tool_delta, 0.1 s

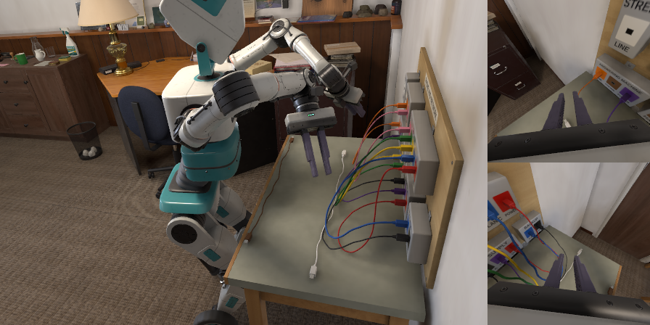R 148 542 811, 10 75 -66, -99 1 -14, 25. L 370 594 1266, 51 74 44, 66 0 -75, 22. Base. Camera 769, -6 52 85, 99 11 0

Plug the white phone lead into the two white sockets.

R516517547488500513497 L486493495511499489500
